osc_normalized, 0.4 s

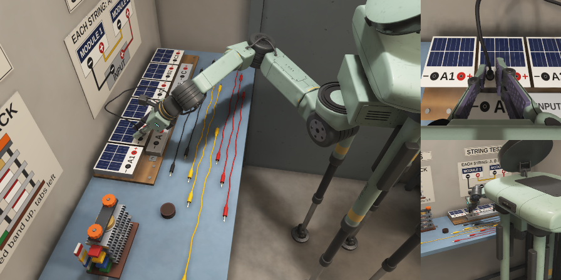R 817 16 69, 70 -4 -72, -6 -100 0, 17. Camera 499 699 806, 8 -67 -74, -99 -12 -1

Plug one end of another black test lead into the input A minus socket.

[-0.051, 0.007, 0.137, -0.004, 0.028, -0.028, 0.66]
